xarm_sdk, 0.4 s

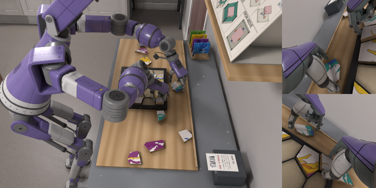R 530 -183 48, 2 0 -100, 97 -26 2, 22, tips 15 21 124, 15 70 125, 6 45 63, -10 42 56. L 647 -84 35, 0 0 -100, -50 87 0, 54, tips 15 1 124, 15 -94 125, 6 -44 74, -10 -40 66. Base. Camera 247 -1088 986, 14 71 -69, 98 -20 0
right.set_servo_cartesian([529.8, -183.3, 47.9, 179.0, 0.0, 75.1])
right.set_gripper_position(194)
right.move_thumb(15.1, 20.5, 124.0)
right.move_index(15.0, 70.3, 125.3)
right.move_middle(6.5, 44.6, 63.3)
right.move_ring(-9.9, 42.1, 56.0)
left.set_servo_cartesian([647.4, -83.7, 35.3, -179.9, -0.3, -150.1])
left.set_gripper_position(482)
left.move_thumb(15.1, 0.7, 124.4)
left.move_index(15.2, -93.7, 125.5)
left.move_middle(6.2, -44.0, 74.0)
left.move_ring(-9.9, -40.1, 65.6)
base.move(0.0, 0.0, 0.0)

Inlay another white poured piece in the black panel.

right.set_servo_cartesian([529.7, -183.4, 40.0, 179.0, 0.0, 74.9])
right.set_gripper_position(59)
right.move_thumb(16.2, 32.1, 122.0)
right.move_index(17.1, 60.1, 122.5)
right.move_ring(-9.8, 41.3, 56.4)
left.set_servo_cartesian([648.0, -83.6, 25.7, -179.9, -0.2, -150.1])
left.set_gripper_position(381)
left.move_thumb(15.0, -9.0, 124.4)
left.move_index(14.9, -84.1, 125.5)
left.move_middle(6.2, -44.0, 74.2)
left.move_ring(-9.9, -40.3, 64.9)
base.move(0.0, 0.1, 0.0)
